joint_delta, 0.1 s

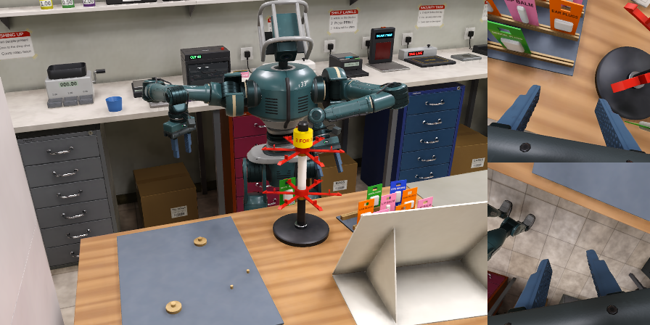R joints 142 79 -128 106 -77 100 161, 378 -422 248, -1 1 -100, 70 -72 -1, 46. L joints 99 30 -104 126 -118 91 -65, 429 106 153, 51 16 -84, 30 -95 0, 72. Torso joints 489. Base. Camera 1918 -321 907, -90 7 -42, 9 100 -3

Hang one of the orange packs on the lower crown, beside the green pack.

R500500500500500500500500 L503556490444493451404499
